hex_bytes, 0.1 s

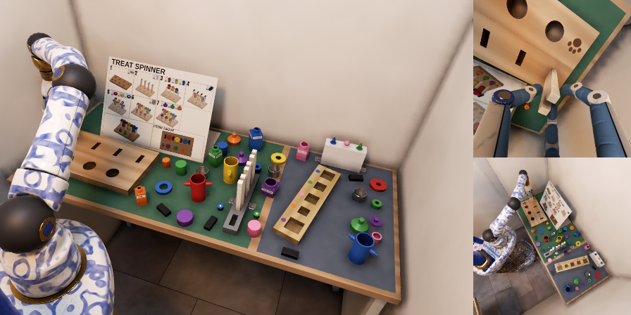R -555 707 998, 1 100 0, -94 1 34, 35, tips 0 -26 146, 22 13 147, -22 13 147. Base. Camera 838, 3 66 75, 100 -5 0

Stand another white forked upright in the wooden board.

80E764775800800800BB7800800800800800800800800800800800800
